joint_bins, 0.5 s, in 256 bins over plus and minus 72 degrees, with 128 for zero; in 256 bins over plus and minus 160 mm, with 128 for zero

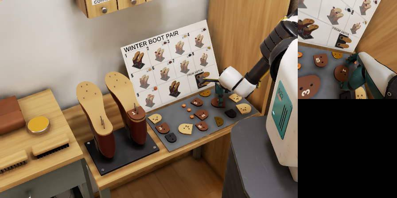R joints -59 54 91 2 -51 138, 45 -616 784, 0 0 -100, -11 -99 0, 67, tips 15 6 125, 23 88 125, 6 88 126, -10 40 66, -22 39 60. Torso joints 459. Base. Camera 368 581 1912, -1 -73 -68, -100 6 -4

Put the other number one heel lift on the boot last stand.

129 127 128 128 128 127 179 128 128 128 128 128 128 128 128 128 128 128 128 128 128 128 128 128 128 128
